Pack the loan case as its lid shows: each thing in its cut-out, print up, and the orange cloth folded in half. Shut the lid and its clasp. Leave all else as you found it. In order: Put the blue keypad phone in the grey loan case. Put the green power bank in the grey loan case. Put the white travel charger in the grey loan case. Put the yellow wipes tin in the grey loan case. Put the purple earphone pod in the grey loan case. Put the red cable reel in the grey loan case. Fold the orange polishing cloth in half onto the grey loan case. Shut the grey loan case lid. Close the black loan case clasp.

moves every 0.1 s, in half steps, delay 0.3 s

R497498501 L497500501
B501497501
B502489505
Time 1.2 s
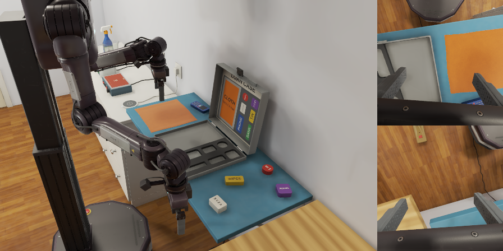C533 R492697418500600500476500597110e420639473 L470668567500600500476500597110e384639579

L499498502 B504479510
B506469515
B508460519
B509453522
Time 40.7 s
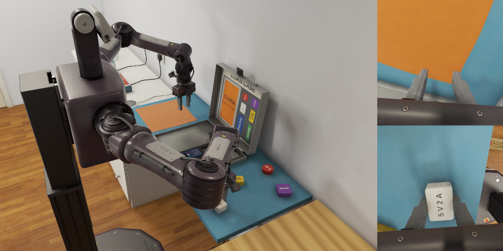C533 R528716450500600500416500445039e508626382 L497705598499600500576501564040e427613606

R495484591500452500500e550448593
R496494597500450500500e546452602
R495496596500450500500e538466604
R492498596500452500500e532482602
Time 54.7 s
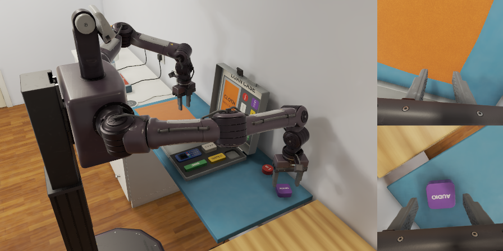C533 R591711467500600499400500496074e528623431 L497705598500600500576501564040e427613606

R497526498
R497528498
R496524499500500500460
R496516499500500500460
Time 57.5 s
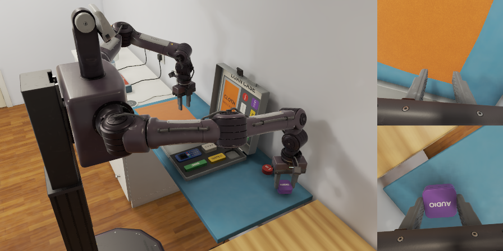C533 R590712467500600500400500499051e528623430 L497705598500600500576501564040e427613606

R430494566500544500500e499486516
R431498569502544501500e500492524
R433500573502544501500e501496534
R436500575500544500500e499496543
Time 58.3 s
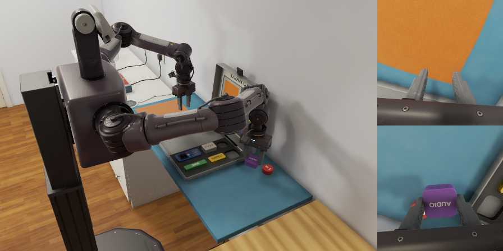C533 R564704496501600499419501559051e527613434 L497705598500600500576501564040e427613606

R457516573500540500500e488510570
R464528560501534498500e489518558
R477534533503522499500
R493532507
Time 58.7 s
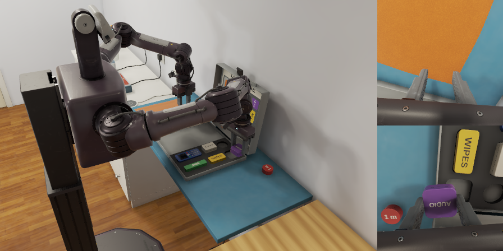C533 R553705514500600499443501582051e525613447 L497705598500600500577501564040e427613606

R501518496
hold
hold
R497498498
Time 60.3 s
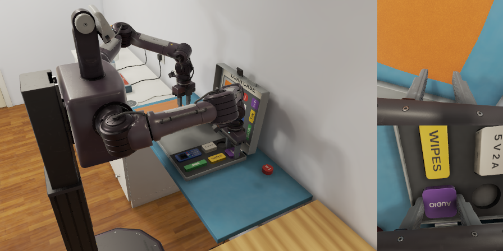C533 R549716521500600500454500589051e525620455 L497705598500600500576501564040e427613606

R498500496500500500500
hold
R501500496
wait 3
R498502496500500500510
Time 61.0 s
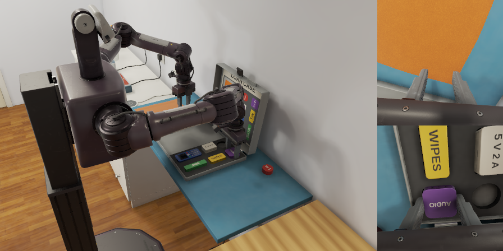C533 R549716521500600500454500589051e524620455 L497705598500600500576501564040e427613606

hold
hold
hold
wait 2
R501490496
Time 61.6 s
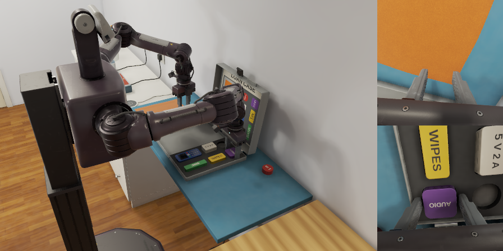C533 R549716521500600500454500589061e524620455 L497705598500600500576501564040e427613606

R499470494
R507454483500496500505
R522452457500490500500
R538464434500488500500e505472457
R549484422500486500500
R561496425500484500500
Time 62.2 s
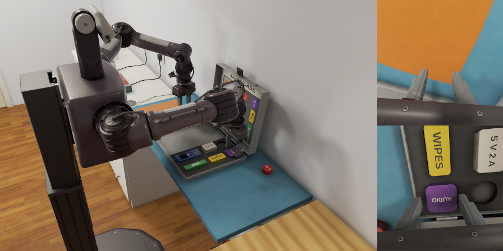C533 R549712520500600500454500589061e525617453 L497705598500600500577501564040e427613606

R570498437500484500500
R581500453500486500500
R586506467500486500500
R572514479500486500500
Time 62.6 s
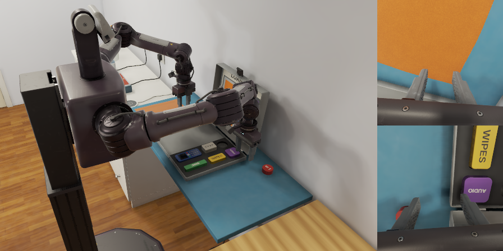C533 R561706504500600500444500583066e526613442 L497704598500600500576501564040e427613606

R547524488499490497500
R522522493499494497500
R506510495
hold
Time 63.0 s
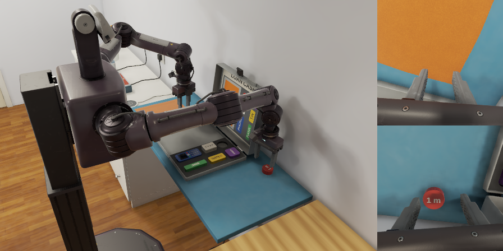C533 R579708497499600500435499576066e526616447 L497705598500600500576501564040e427613606

hold
hold
hold
R497522498
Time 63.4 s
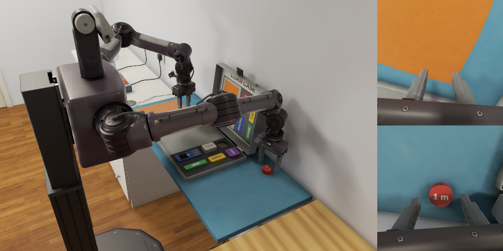C533 R582711496500600500433500574066e526619450 L497705598500600500576501564040e427613606

R497542498500500500460
R497532498500500500460
R498510496500500500460
hold
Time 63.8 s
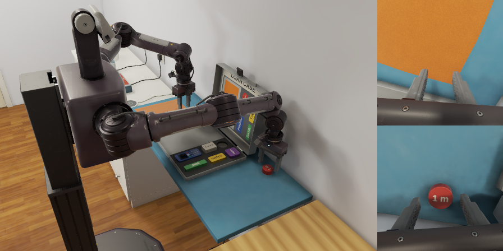C533 R582715496500600500433500574066e526620450 L497705598500600500576501564040e427613606

R497500498500500500460
R497500498500500500460
R498498496500500500490
R498500496500500500490
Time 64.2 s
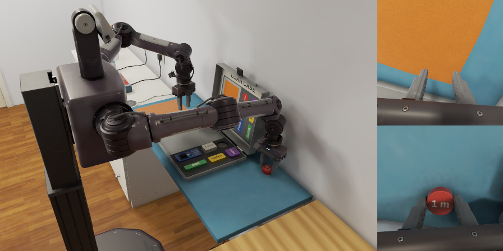C533 R582717496500600499433500574043e526623451 L497705598500600500576501564040e427613606

R497500498500500500490
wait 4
R497476498
R492454497
R469440503
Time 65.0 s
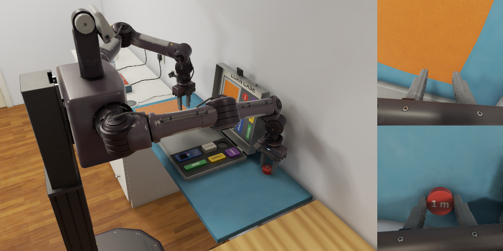C533 R583717496500600499433500574043e526623452 L497705598500600500576501564040e427613606

R438444513
R415462522
R403484528
R403496538
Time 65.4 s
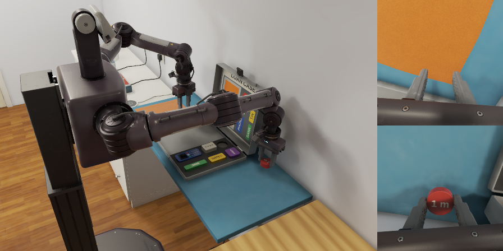C533 R578708498500600499433501574043e526618448 L497705598499600500576501564040e427613606

R408500549
R420500564502500501500e494500540
R434500578
R450500590e480500586
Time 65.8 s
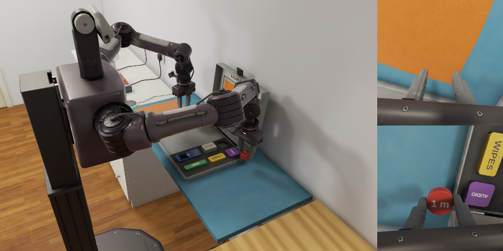C533 R558704505500600499433501574043e526613441 L497705598500600500576501564040e427613606

R461502595e469496598
R471512592
R474526577
R485534543
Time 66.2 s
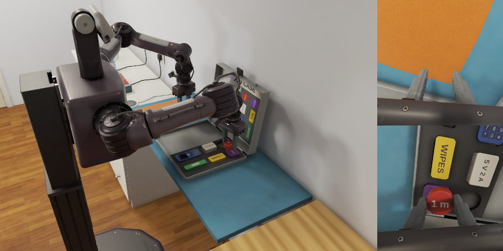C533 R544705524500600500433500574043e524613453 L497705598500600500576501564040e427613606

R495534511
R501520496
R501506496
hold
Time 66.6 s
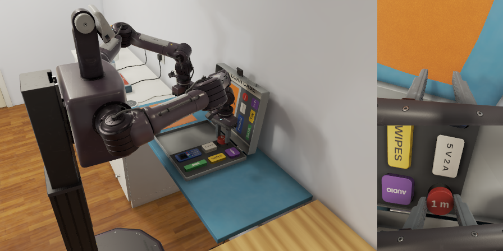C533 R540711538500600499433500574043e517617470 L497705599500600499576501564040e427613606

R497498498
hold
hold
hold
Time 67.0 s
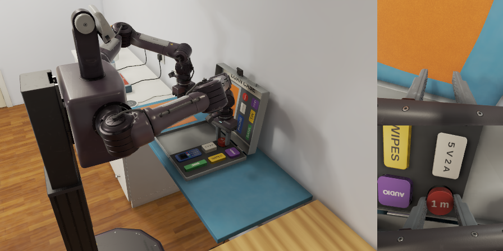C533 R540713538500600500433500574043e518619470 L497705598500600500577501564040e427613606

R499496494
hold
hold
hold
R498500499
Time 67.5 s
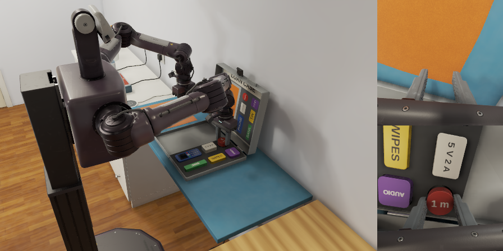C533 R540713538500600500433500574043e518619470 L497705598500600500576501564040e427613606

R497502498
R498506496
R498508496
R498510496
R498510496
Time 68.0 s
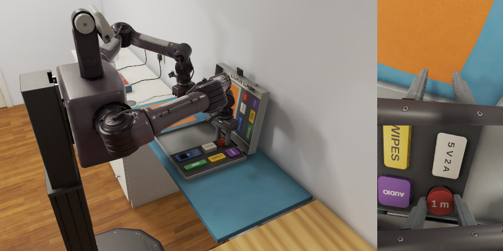C533 R540713538500600500433500574043e518619470 L497705598500600500576501564040e427613606

R499508497
R499504497
R498502496
hold
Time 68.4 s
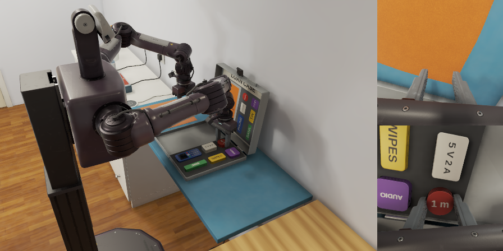C533 R540715538500600500433500574043e518620470 L497705598500600500576501564040e427613606

hold
R499500497500500500510
hold
hold
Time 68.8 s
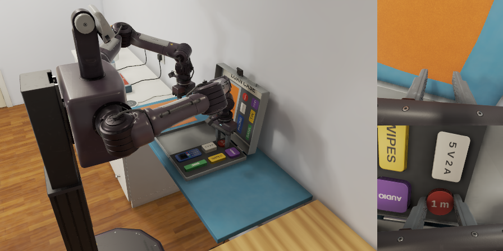C533 R540716538500600500433500574043e518621470 L497705598500600500576501564040e427613606

hold
hold
hold
R498488496 L499496497500494500500
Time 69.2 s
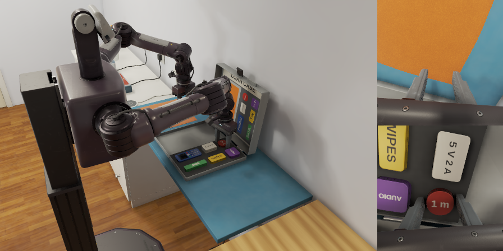C533 R540716538500600500433500574053e518621471 L497705598500600500576501564040e427613606

R498468496 L503494495500482500500
R486450500 L507492493500466500500
R462442506500496500500e493462500 L511494491501448498500
R436450512500492500487 L513496492501438498500
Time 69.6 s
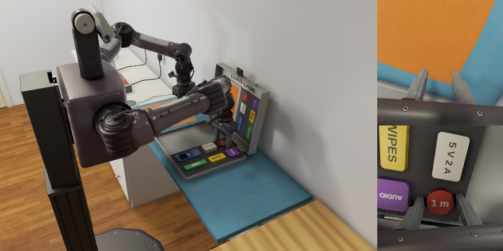C533 R540715538500600500433500574053e518620470 L497704598500600499574501567040e427613606

R415472517500492500500 L513498492500434500500e524492490
R404490519500492500500 L514498490500432500500e525490488
R404498519500492500500 L516496491500434500500e523500491
R404500519500492500500 L514498490500434500500e522506493
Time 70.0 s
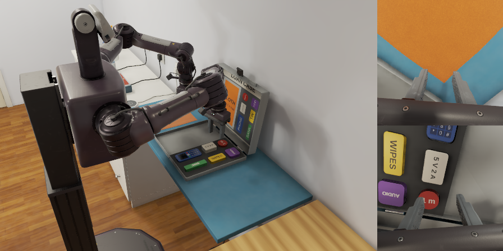C533 R530704540500600500430500571053e517613469 L500704597500600500541500591040e429614605

R403500521500490500500 L514498490500432500500e524496490
R404498519501490503500 L514498490500432500500e521496490
R407498519501492503500 L514498490500432500500e523504491
R418502517500494500500 L512500489500434500500
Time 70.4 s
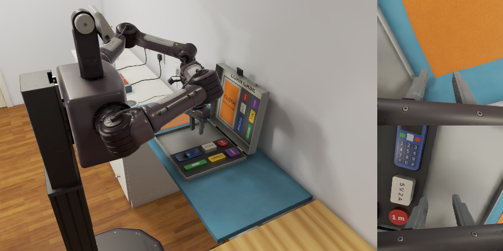C533 R509704545501600500426500567040e514612473 L504704596500600500490500600040e432613604

R438506513500494500500 L513500492500436500500
R459504506 L512502494500442500500
L509502494500456500500
L505502493500472500500
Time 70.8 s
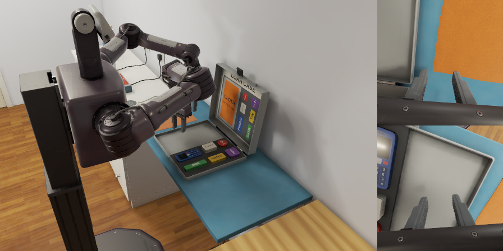C533 R490704549500600500422500562040e509613480 L507704594500600500442500582040e436613602

hold
hold
L497498498
hold
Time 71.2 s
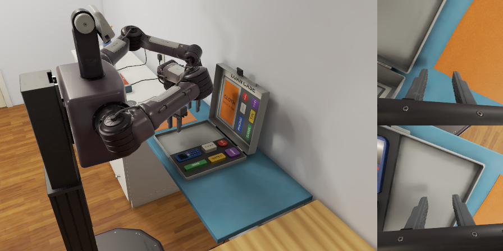C533 R487704550500600500421500562040e508614482 L509705593500600499421500561040e438616602

hold
hold
L501498496
hold
hold
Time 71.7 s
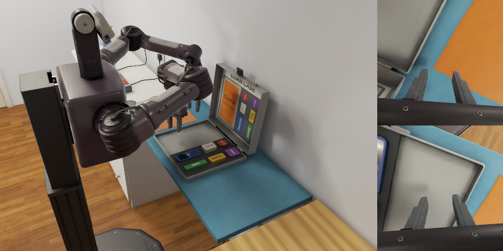C533 R487704550500600500421500562040e508614482 L509705593500600499421500562040e438616602

hold
B499502499
B497507496
B494514491
B491522485
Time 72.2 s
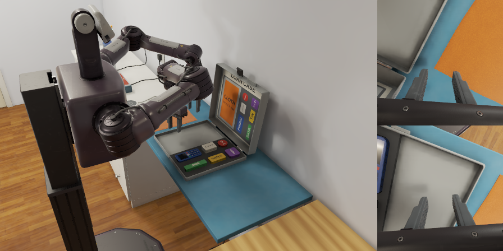C533 R487704550500600500421500562040e508614482 L509705593500600499421500562040e438616602

B488529481
B485536477
B483541473
B482546470
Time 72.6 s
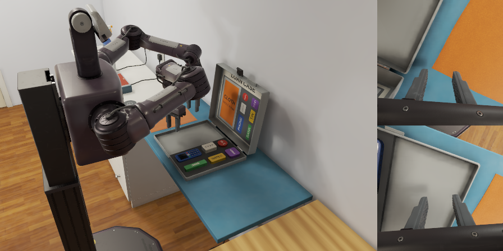C533 R484704552499600500423499564040e503614484 L508705594500600500423500564040e437616606

R498500499 B480550467
R498500499 B478554464
B477557463
B477558463
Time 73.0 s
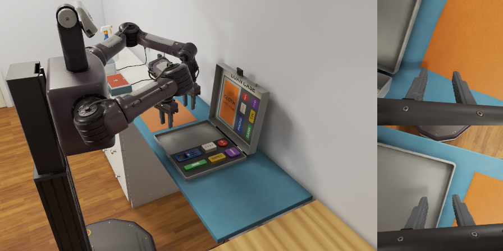C533 R476704560500600500428500570040e490614490 L503704600500600499428500570040e433616617

B477559462
B478558461
B478556463
B479554465
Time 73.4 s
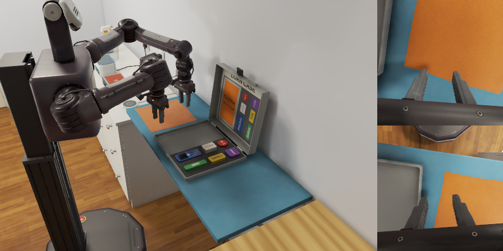C533 R466704571500600500437500577040e472614501 L497704608500600499437500577040e430616633

B480551467
B481546470
B483541473
B486535476
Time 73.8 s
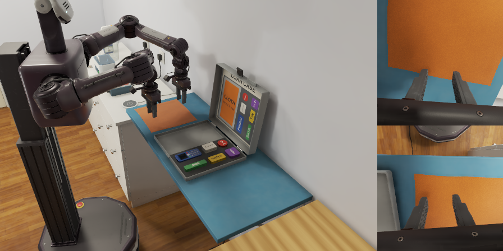C533 R458704584500600500446500584040e455614513 L493705617500600499446500584040e429616649

B488529481
B491522486
B494515490
B497507495
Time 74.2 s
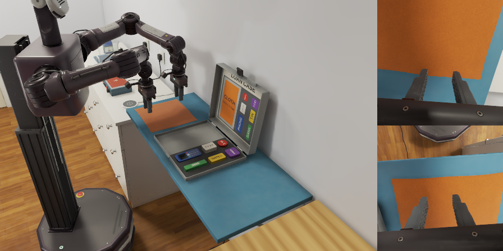C533 R452704594500600500453500589040e443614523 L490704624500600499454500589040e429616661

hold
hold
L506512485
R497504501 L513530475
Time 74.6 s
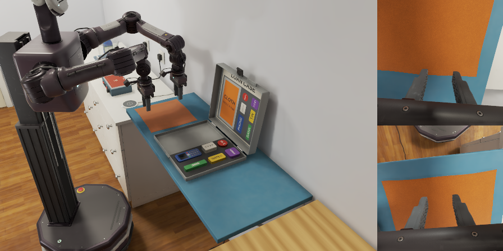C533 R450704598500600500456500590040e439614527 L489705627500600499456500590040e430616665

R498530499 L517544468
R499556497 L519550465501500498500
R499564494 L514548473
R499558494 L506538485
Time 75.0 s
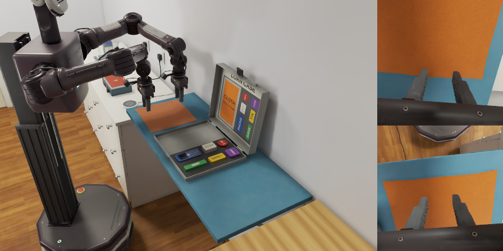C533 R450705597500600500456500590040e439614527 L491708623499600500456500590040e432618663

R498536496 L499522494
R498516499 L497510498
R498504499 L497502501
hold
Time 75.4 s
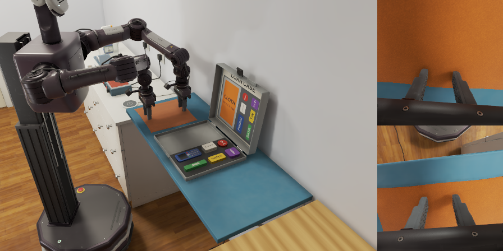C533 R451718597499600500456500590040e440622529 L494719618500600500456500590040e437623657

hold
R498502499500500500490 L498502499502500501490
R498504499500500500490 L498502499500500500490
R498504499501500498490 L498502499500500500490
